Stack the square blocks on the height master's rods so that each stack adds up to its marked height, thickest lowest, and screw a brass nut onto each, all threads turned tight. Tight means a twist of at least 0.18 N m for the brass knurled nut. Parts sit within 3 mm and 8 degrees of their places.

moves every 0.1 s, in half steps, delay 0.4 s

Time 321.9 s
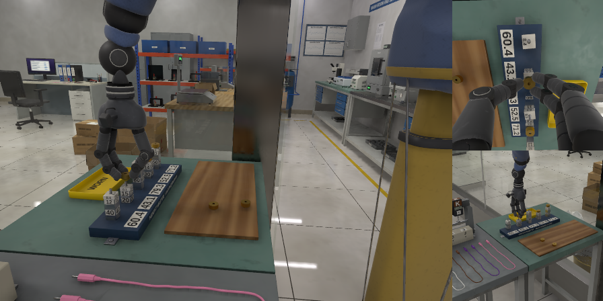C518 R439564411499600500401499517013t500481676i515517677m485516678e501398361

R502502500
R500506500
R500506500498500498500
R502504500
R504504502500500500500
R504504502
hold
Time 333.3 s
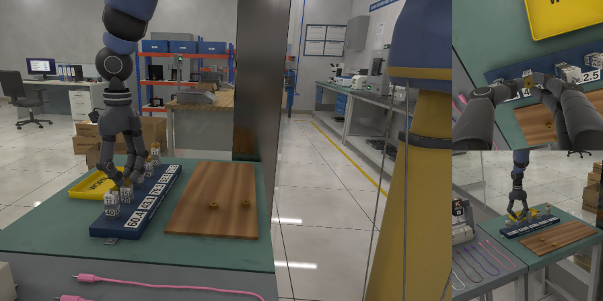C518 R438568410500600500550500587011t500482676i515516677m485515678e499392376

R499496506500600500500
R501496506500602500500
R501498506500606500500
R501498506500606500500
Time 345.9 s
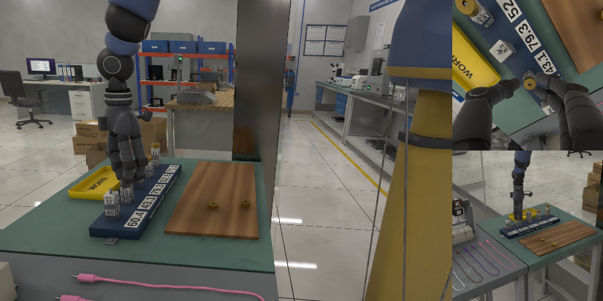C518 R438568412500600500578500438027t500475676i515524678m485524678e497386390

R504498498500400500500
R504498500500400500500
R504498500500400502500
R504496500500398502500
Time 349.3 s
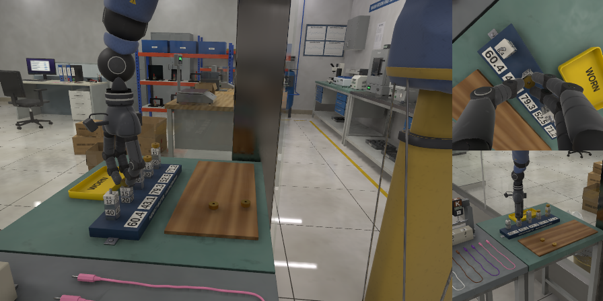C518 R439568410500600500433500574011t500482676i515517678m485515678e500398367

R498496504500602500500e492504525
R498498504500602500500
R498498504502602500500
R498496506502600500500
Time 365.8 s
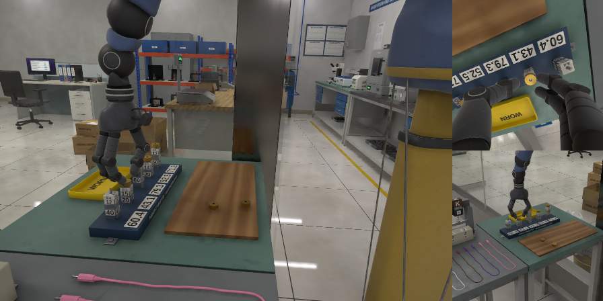C518 R438565412500600500451500413030t500473676i515526678m485526678e498381404

R572500504500426500500
R580504503500416500500
R584506503500412500500
R586508503502412498500
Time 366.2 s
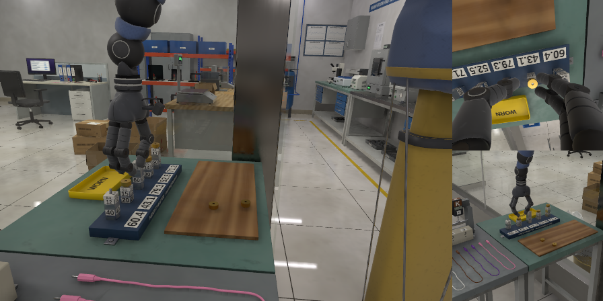C518 R447561412500600500479500402030t500473676i515526678m485526678e501374401

R586508503502412498500
R586510505500412500500
R586512503500412500500
R586514505500412500500
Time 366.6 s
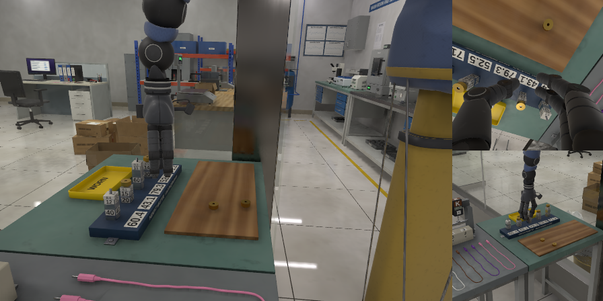C518 R462562413499600500534500406030t500473676i515526678m485526678e502372396

R586514503500412498500
R586514505500412498500
R586516503500412500500
R584518505500414500500
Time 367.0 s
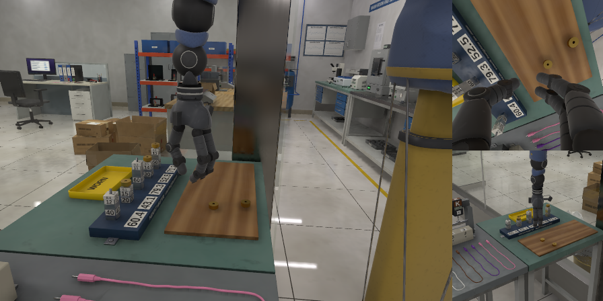C518 R480564413499600500585501447030t500473676i515526678m485526678e503372388

R580518505500418500500
R570518504500428500500
R556516503500444500500
R536514501500462500500
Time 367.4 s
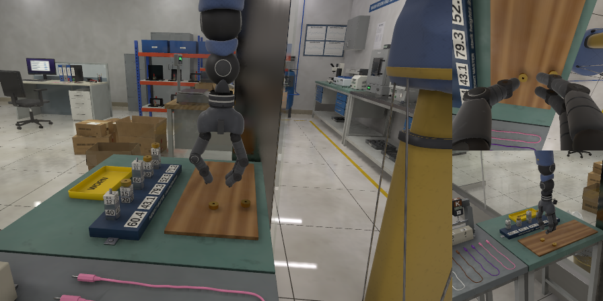C518 R499568414500600500600500510030t500473676i515526678m485526678e503375383

R522510502500480498500
R510504503500492498500
hold
hold
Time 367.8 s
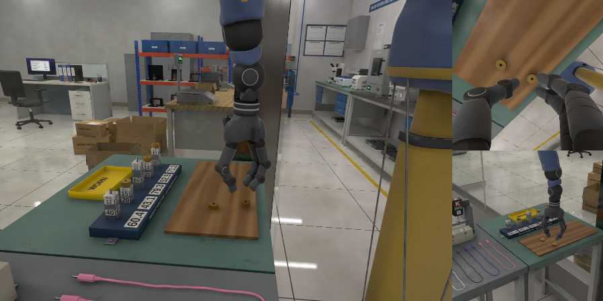C518 R512572414499600500584500555030t500473676i515526678m485526678e501381381

hold
hold
hold
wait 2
R502512500
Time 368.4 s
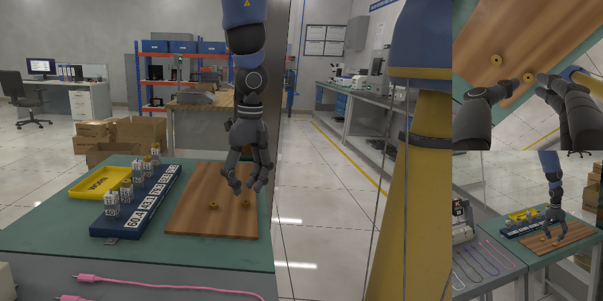C518 R514574414500600500580500560030t500473676i515526678m485526678e500382381

R500526498
R500536498
R502536500
R502530500500500502500
R504518502t500503500i500496500m500496500
R504506502t500504500
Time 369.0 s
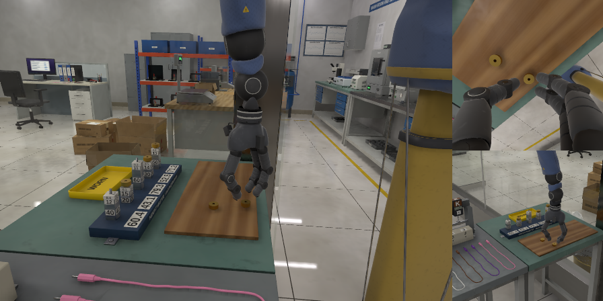C518 R513577414500600500580500560030t500473676i515526678m485526678e499385382

Ri500496500m500496500
Rt500504500i500496500m500496500
Rt500504500i500496500m500496500
Rt500504500i500496500m500496500
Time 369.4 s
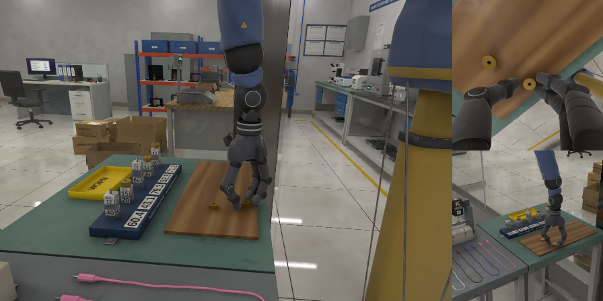C518 R513584414500600500580500560027t500474676i515524678m485524678e497392383

Rt500504500i500496500m500496500
Rt500499500i500495500m500495500
Rt500501500i500499500m500499500
Rt500507497i500496498m500496498
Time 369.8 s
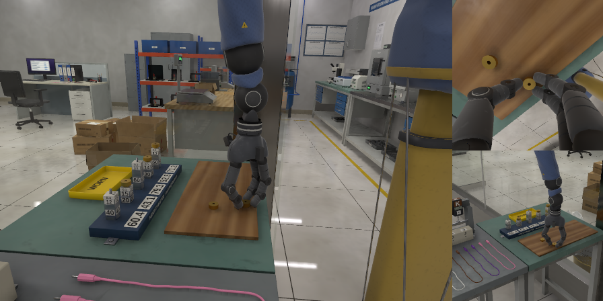C518 R513583414500600500580500560018t500479676i515520678m485520678e497392383

Rt500513495i500494497m500494497
Rt500513495i500492497m500492497
Ri500491497
Rm500492497
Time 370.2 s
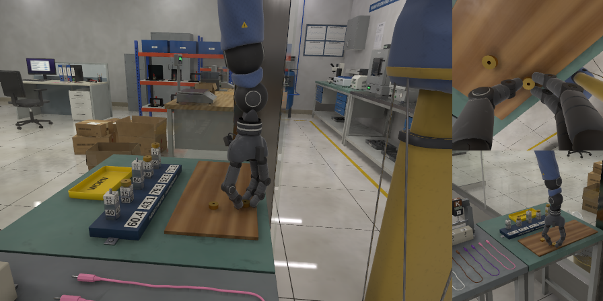C518 R513583414500600500580500560016t500479677i515517678m485518678e497392383

hold
hold
R502484502500498500500
R496470502500494500500
R477454506500478500500
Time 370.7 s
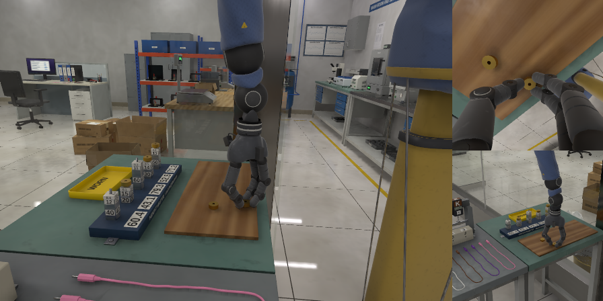C518 R513583414500600500580500560012t500483675i515517678m485517677e497392383

R457446512500460500500
R428444518500438500500
R410446521500420500500
R398450523500410500500
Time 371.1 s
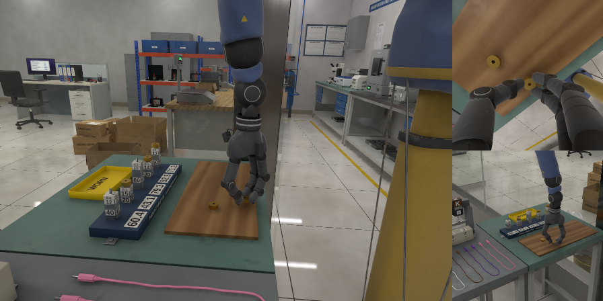C518 R512580414500600500578500563012t500483675i515517678m485517677e498389382

R396454523500406500500
R396458525500406500500
R397462525500406500500e498520480
R396466523500406502500e493530483
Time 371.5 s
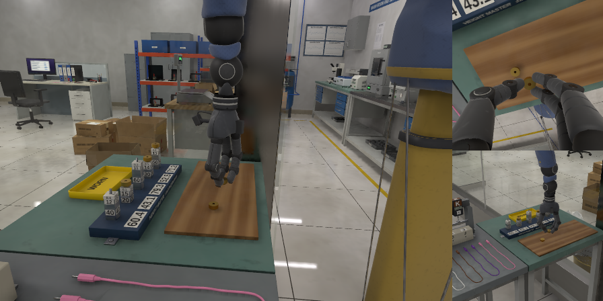C518 R496568418500600500538500593012t500483675i515517678m485517677e502380378

R396468523500406502500
R398472523500406502500
R400474524500410502500
R414480521500422502500
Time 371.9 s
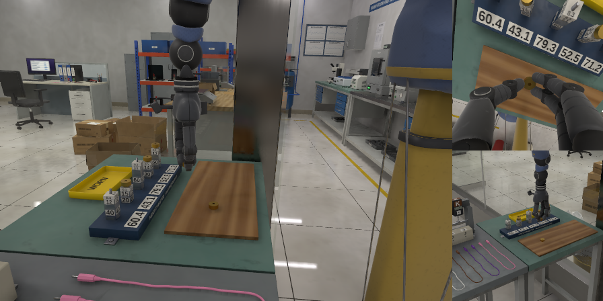C518 R469559424500600500460500592012t500483675i515517678m485517677e503380372

R432488518500436500500
R455496512500456502500
R473502508498474502500
R490502503498488502500
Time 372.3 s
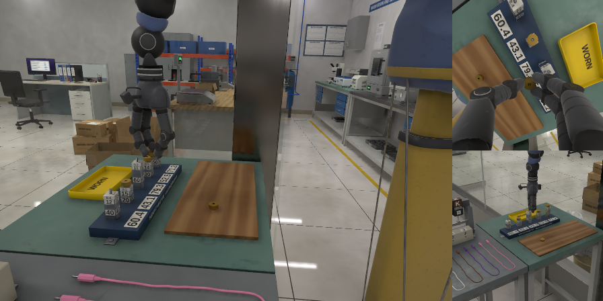C518 R450555428500600500416500554012t500483675i515517678m485517677e502385371

hold
hold
hold
hold
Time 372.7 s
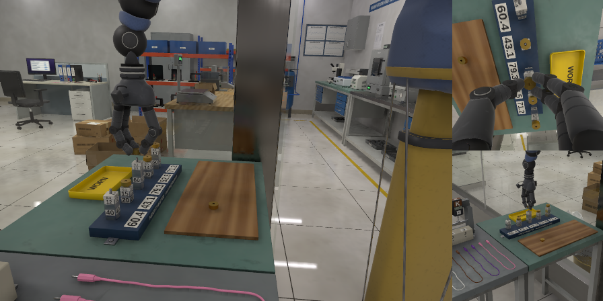C518 R441555430501600500404501527012t500483675i515517678m485517677e500391372

hold
R502500502t500510496i500490496
R504502502
R504502502
hold
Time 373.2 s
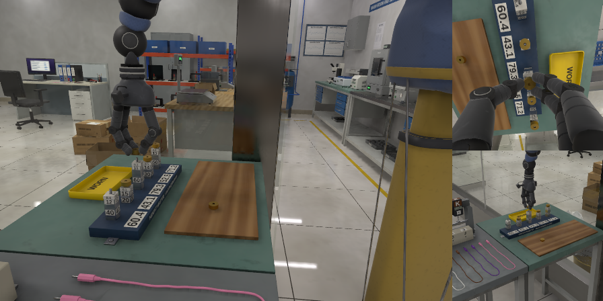C518 R441555430500600499404500527012t500483675i515517678m485517677e499392373

hold
R502496500
hold
hold
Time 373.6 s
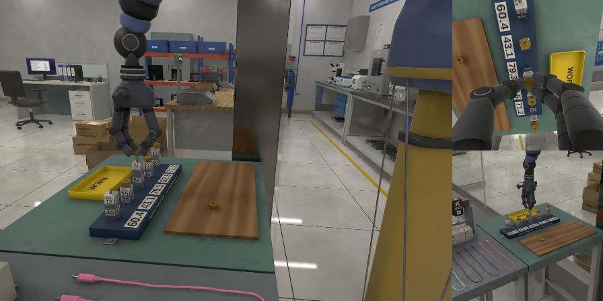C518 R441556430500600499404500527012t500483675i515517677m485517677e499392373

hold
R502500500502500500500
R502504500
R502506500
R502504502
R502504502
R504504502
